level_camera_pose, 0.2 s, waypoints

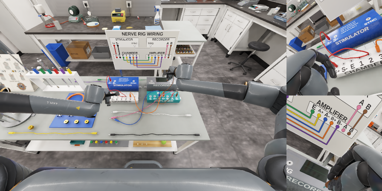R 183 486 541, -10 98 19, 13 -17 98, 0, tips 14 40 123, 24 55 124, 6 58 124, -14 43 56. L -219 522 363, 3 100 -3, 33 -3 -94, 9, tips 18 -29 108, 26 -64 109, 6 -44 75, -13 -40 66. Base. Head 0 52. Camera 664, 0 79 62, 100 0 0
R546621385490598519513483598000t500500500i500500500m500500500r500500500 L445630341503600497533497406009t500500500i500500500m500500500r500500500 B500500500 E500500

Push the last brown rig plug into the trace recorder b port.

R556620393502599517516483597000t506530486i499485493m500487494 L444631341500600499533499406009i499499499
